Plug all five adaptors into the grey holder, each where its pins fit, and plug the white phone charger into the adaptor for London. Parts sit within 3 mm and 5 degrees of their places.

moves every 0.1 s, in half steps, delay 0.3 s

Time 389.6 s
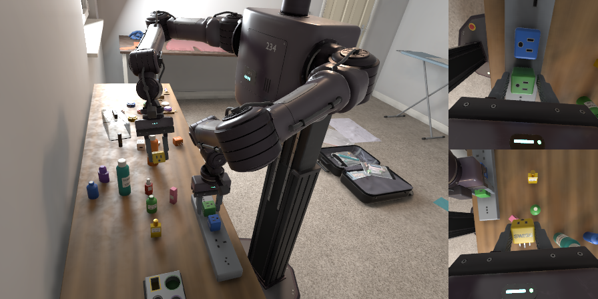C532 R464629433519591464406506467037e448548530 L505662417500600500405500469050e518558353

R539474434474486497500e490508476 L501452497503504501500
R533478444478488500500 L500438496507512505500
R526482457482492500500 L497430493510524511500
R520490473488496499500 L493428486514534515500
R511496486496498500500 L489430481518542518500
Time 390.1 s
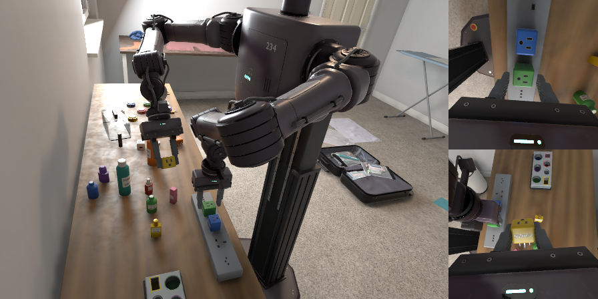C532 R475620414529579446412499452037e445550524 L505655417499600501404500470050e518554351

R508498494498498501500 L487434477519548522500e590454434
L483436475519548526500e602460440
L482438471517548530500
L479438470515548531500
R501500502 L479438470514548533500
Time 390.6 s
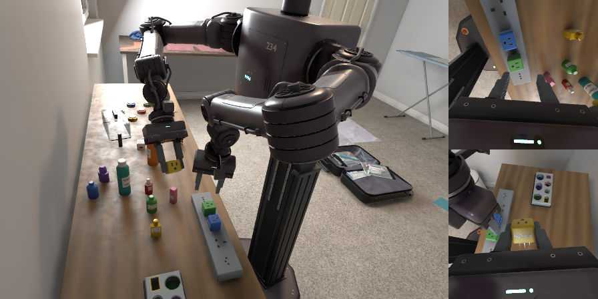C532 R479618407532573440415495448037e444552521 L502636413487598518401486503050e535540336

L475438472513546536500
L473440471510544539500
L467444474508542540500
L464456482506540539500
L462468490505536538500
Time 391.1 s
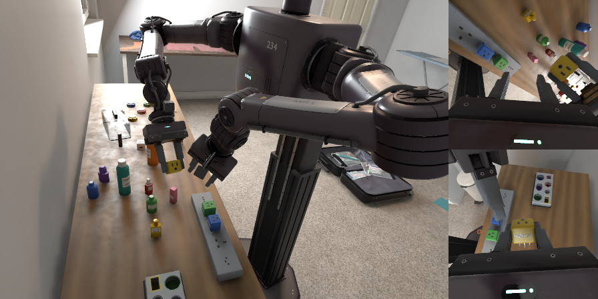C532 R479618407532573440415494448037e444551521 L495618404471587541421455541050e566535326

L467482500504526531500
L476492505502518523500
L487498506502512514500
L496502506
hold
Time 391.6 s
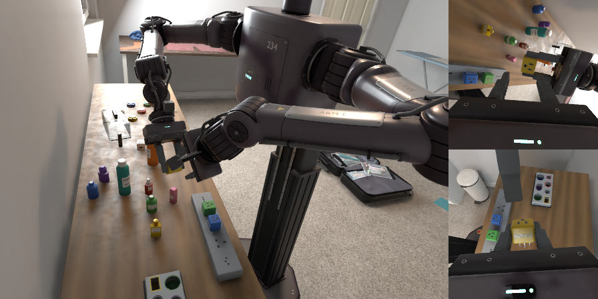C532 R479618406532574440415494448037e444551521 L485608400460571558460430559050e578537326

hold
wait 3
L502498504
hold
hold
hold
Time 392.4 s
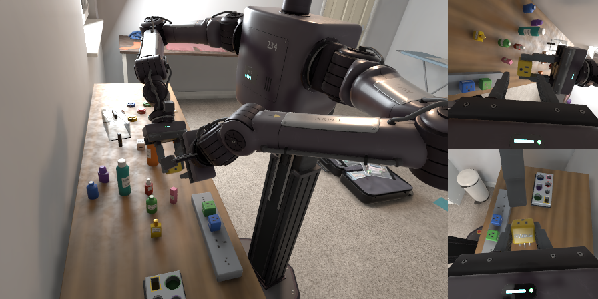C532 R479618407532574440415494448037e444551521 L483608400459568561467427560050e577538326

L496504506
L493510512
L487518520499502503500
L484524526e458502500
L480528527
